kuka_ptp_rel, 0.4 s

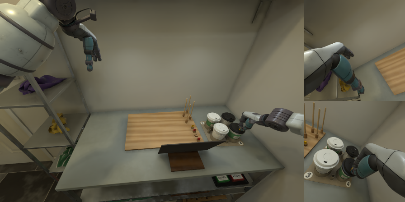R joints 91 89 -106 101 46 -33 57, 597 -655 151, 10 -3 -99, 95 -30 10, 0, tips 21 50 152, 25 67 154, 9 55 79. L joints 90 39 -46 100 56 -103 43, 742 197 562, 0 0 -100, -100 0 0, 119, tips 22 14 152, 30 -130 154, 6 -130 154. Torso joints 551. Base. Camera 138 -9 747, 81 -10 -58, -12 -99 0

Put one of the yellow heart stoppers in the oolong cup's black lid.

R: PTP_REL {A1 -0.72, A2 -0.47, A3 -0.25, A4 -0.64, A5 -0.89, A6 0.83, A7 1.01}
R: GRIP(0.1)
R: SET_thumb({thumb_x 1.3, thumb_y 0.1, thumb_z 0.0})
L: PTP_REL {A1 0.06, A2 -0.11, A3 -0.06, A4 -0.12, A5 -0.06, A6 -0.01, A7 -0.02}
